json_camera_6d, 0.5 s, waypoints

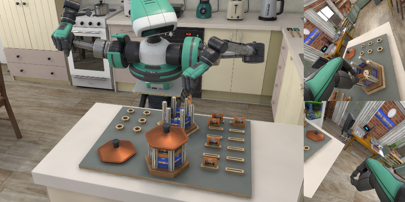R -389 -219 1356, 3 88 47, -38 45 -81, 0, tips 13 41 123, 19 51 125, 6 44 68, -10 41 60, -21 40 55. L 156 -34 1217, 0 92 38, 94 -13 30, 0, tips 15 -41 124, 16 -55 126, 6 -44 66, -10 -41 59, -22 -41 53. Base. Camera 718, -3 -88 -47
{"right": {"position": [-0.389, -0.219, 1.356], "rotation": [0.924, 0.156, -0.350, -0.382, 0.445, -0.810], "gripper": 0.000, "thumb": [0.013, 0.041, 0.123], "index": [0.019, 0.051, 0.125], "middle": [0.006, 0.044, 0.068], "ring": [-0.010, 0.041, 0.060], "little": [-0.021, 0.040, 0.055]}, "left": {"position": [0.156, -0.034, 1.217], "rotation": [-0.329, -0.360, 0.873, 0.944, -0.127, 0.304], "gripper": 0.000, "thumb": [0.015, -0.041, 0.124], "index": [0.016, -0.055, 0.126], "middle": [0.006, -0.044, 0.066], "ring": [-0.010, -0.041, 0.059], "little": [-0.022, -0.041, 0.053]}, "base": [0.000, 0.000, 0.000]}

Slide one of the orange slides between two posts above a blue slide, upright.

{"right": {"position": [-0.389, -0.219, 1.357], "rotation": [0.924, 0.156, -0.350, -0.382, 0.445, -0.810], "gripper": 0.000, "thumb": [0.014, 0.043, 0.123], "index": [0.019, 0.048, 0.124], "middle": [0.006, 0.044, 0.068], "ring": [-0.010, 0.041, 0.060], "little": [-0.021, 0.040, 0.055]}, "left": {"position": [0.157, -0.027, 1.218], "rotation": [-0.328, -0.361, 0.873, 0.945, -0.128, 0.302], "gripper": 0.000, "thumb": [0.015, -0.046, 0.123], "index": [0.017, -0.048, 0.123], "middle": [0.006, -0.044, 0.066], "ring": [-0.010, -0.041, 0.059], "little": [-0.021, -0.040, 0.053]}, "base": [0.000, 0.001, 0.001]}
